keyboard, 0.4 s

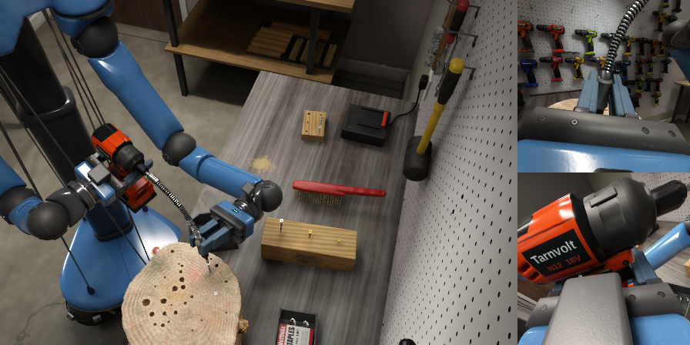R -284 770 626, 65 0 76, 71 37 -60, 67. L -140 871 457, -65 -27 -71, -76 14 64, 21. Base. Camera 1214, -1 80 60, 100 2 0

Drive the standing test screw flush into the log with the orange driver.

R> d17 r6 s13 k1 l1 x2 L> d6 f2 s6 i4 j5 x21
